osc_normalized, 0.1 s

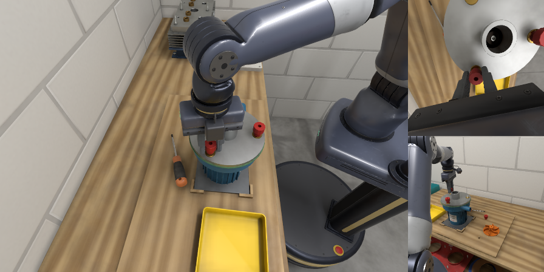R 397 456 215, 0 0 -100, -76 -65 0, 26. Base. Camera 262 693 596, 33 -52 -78, -85 -53 0

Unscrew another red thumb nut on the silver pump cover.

[0.000, 0.000, 0.000, -0.001, -0.003, 0.362, 1.00, 0.000, 0.000, 0.000]
